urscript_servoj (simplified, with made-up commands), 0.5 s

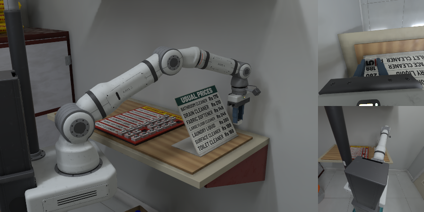R joints -3 59 49 0 71 73, 788 36 969, 1 0 -100, -94 -34 -1, 33. Torso joints 526. Base. Camera -151 -1084 1501, 42 85 -31, 90 -44 -1
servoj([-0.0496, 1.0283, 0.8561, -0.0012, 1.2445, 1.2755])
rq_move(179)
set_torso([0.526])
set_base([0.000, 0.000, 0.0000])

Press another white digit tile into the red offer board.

servoj([-0.1267, 0.8623, 0.9121, -0.0015, 1.3577, 1.3532])
rq_move(200)
